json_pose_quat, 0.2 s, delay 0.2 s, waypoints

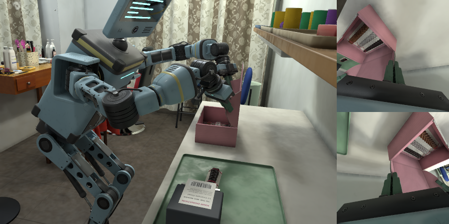R 650 -169 172, 47 48 -74, -72 69 -1, 2. L 650 166 176, 37 -39 -84, 73 68 1, 2. Base. Camera 652 -1235 484, -21 93 -31, 97 23 4
{"right": {"position": [0.650, -0.169, 0.172], "rotation": [0.334, -0.369, 0.856, 0.139], "gripper": 0.002}, "left": {"position": [0.650, 0.166, 0.176], "rotation": [0.260, 0.382, 0.880, -0.109], "gripper": 0.002}, "base": [0.000, 0.000, 0.000]}

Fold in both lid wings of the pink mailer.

{"right": {"position": [0.639, -0.156, 0.171], "rotation": [0.357, -0.257, 0.894, 0.088]}, "left": {"position": [0.638, 0.153, 0.174], "rotation": [0.282, 0.262, 0.920, -0.073], "gripper": 0.003}}
